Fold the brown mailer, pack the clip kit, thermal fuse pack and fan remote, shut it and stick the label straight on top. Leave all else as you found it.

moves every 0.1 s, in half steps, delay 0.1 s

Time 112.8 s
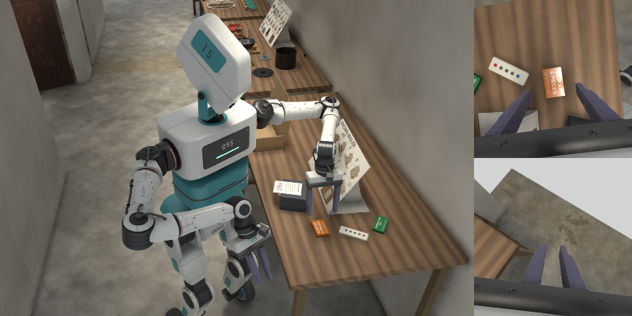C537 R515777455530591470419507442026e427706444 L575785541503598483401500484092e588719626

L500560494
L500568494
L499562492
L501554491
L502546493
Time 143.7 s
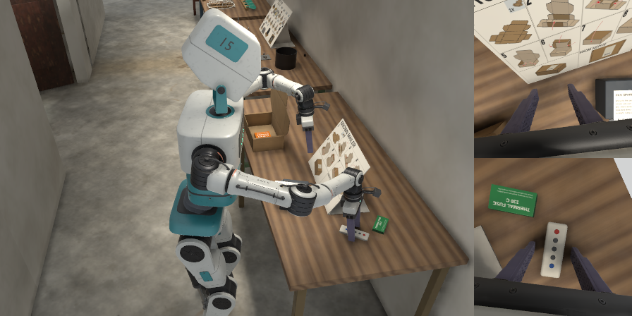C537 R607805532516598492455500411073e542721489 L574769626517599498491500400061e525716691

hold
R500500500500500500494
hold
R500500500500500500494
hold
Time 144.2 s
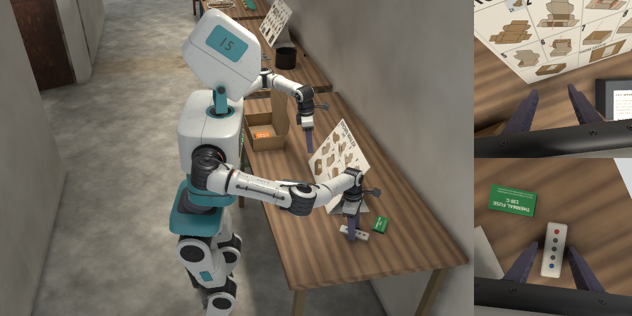C537 R607805532516598492455500411055e542721489 L574769626517599498491500400061e525716691

R500500500500500500494
hold
R500500500500500500494
hold
R500500500500500500494
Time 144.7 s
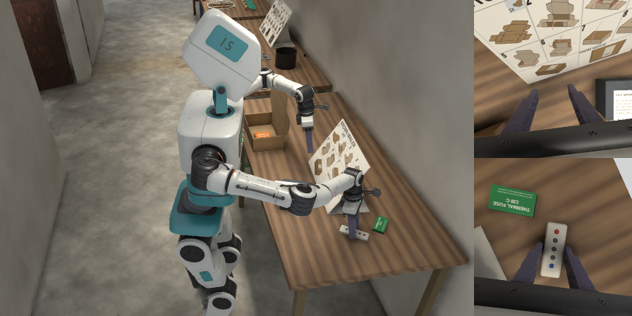C537 R607805532516598492455500411043e542721489 L574769626517599498491500400061e525716691

hold
R500500500500500500494
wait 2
R500492500
R500468500
R500442500
R500432500
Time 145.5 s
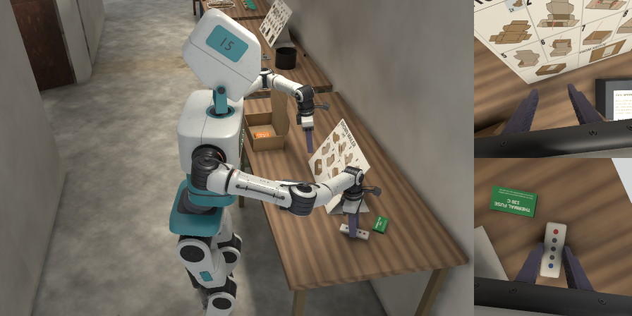C537 R607802532516598492455500411039e542719488 L574769626517599498491500400061e525716691

R500442500
R500470500
R500492500
hold
hold
R464482469500492500500 L479496489501500504500
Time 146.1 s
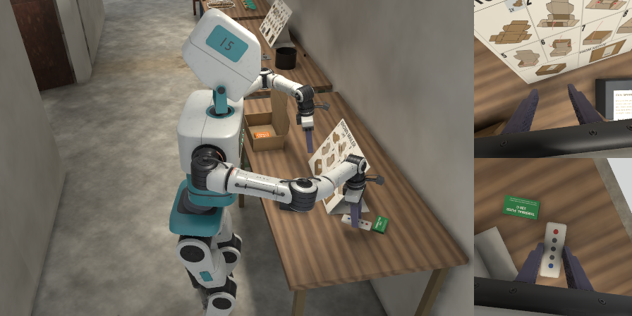C537 R607791532516598492455500411039e543714486 L574769626517599498491500400061e525716691

R428466438500484500500 L459494478501500508500
R414458424503482501500 L451492470501500508500
R413460427501482504500 L450492472501500508500
R416460428499480503500 L451494474499502509500
R415460426499480503500 L451494474500502511500
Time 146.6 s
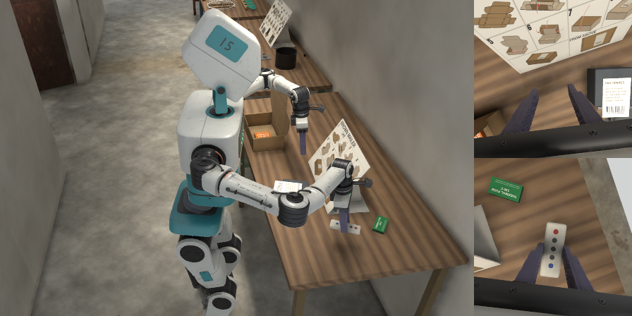C537 R590783517517598495467501406039e531709463 L564767621512599499491500400061e528716689

R412460425499480503500 L452494472502500510500
R413460427499480503500 L452494472502500510500
R415460426501482502500 L451494474500500511500
R420462433501482502500 L454492477501500508500
R449478458 L473494485
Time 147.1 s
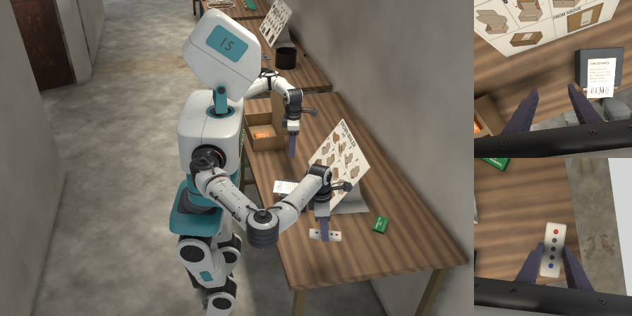C537 R567772497518598498485501401039e507705441 L551766613502600500490500400061e533716684

R483492485 L491500495499500503500
L502502499499500503500
hold
L500500500
hold
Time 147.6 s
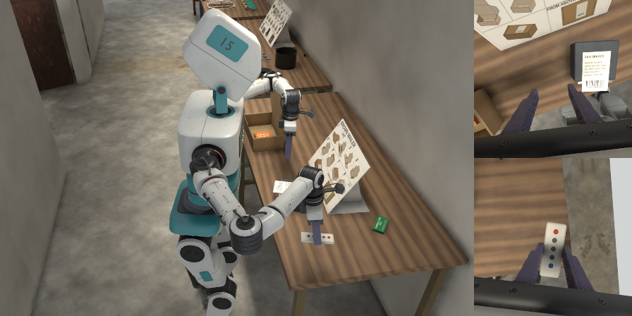C537 R561769492517599499490500401039e499704437 L547765611500600500490500400061e534716683

B500500494
B500500484
B500500473
R499500498 B500500463
R497500499 B500500453
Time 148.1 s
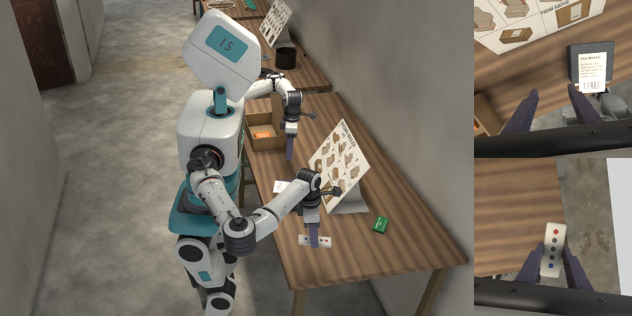C537 R557769487517599498485500401039e493705435 L549765607500600500486500401061e539716680

L501500497 B500500444
R499500498 B500500437
B500500431
B500500427
R498500501 B500500424
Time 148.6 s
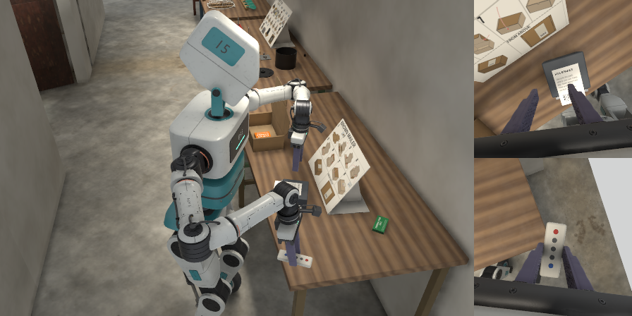C537 R537769468516598494464500407039e462705432 L556765587500600500464500407061e562716659

B500500423
B500500423
R500500500 B500500425
B500500429
B500500435
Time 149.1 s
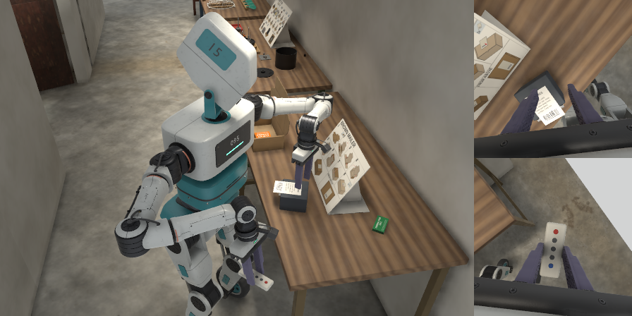C537 R504769451514598490438501421039e422705437 L557765559500600500439500421061e584716626

B500500442
B500500449
B500500458
R502500499 B500500468
L501500502 B500500479
